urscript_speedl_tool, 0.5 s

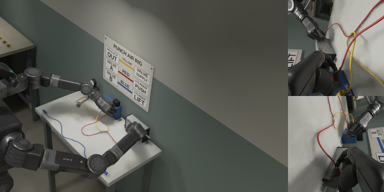R 90 1357 1462, 44 80 41, -69 1 73, 0, tips 20 36 105, 19 56 106, 7 45 63, -10 43 56, -22 42 51. L -72 1354 1636, 44 82 37, -65 0 76, 0, tips 18 -36 107, 19 -55 109, 7 -45 62, -11 -43 56, -22 -42 51. Base. Camera 1400, 6 59 81, 100 -10 0

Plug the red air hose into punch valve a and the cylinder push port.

speedl(in_tool([0.021, 0.009, -0.012, 0.00, 0.00, 0.00]), a=5) # right
rq_move(255) # right
set_thumb([0.000, 0.000, 0.000]) # right
set_index([0.000, 0.000, 0.000]) # right
set_middle([0.000, 0.000, 0.000]) # right
set_ring([0.000, 0.000, 0.000]) # right
set_little([0.000, 0.000, 0.000]) # right
speedl(in_tool([0.004, -0.002, 0.000, 0.00, 0.00, 0.00]), a=5) # left
rq_move(255) # left
set_thumb([0.000, 0.000, 0.000]) # left
set_index([0.000, 0.000, 0.000]) # left
set_middle([0.000, 0.000, 0.000]) # left
set_ring([0.000, 0.000, 0.000]) # left
set_little([0.000, 0.000, 0.000]) # left
set_base([0.001, 0.000, 0.002])
